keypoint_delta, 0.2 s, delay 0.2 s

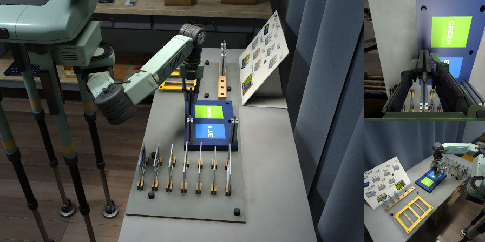R 33 794 1144, 0 100 1, 100 0 -3, 21. Base. Camera 1767, 0 62 78, 100 0 0

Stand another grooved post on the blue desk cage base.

R499506495508501500489501500 B500500500
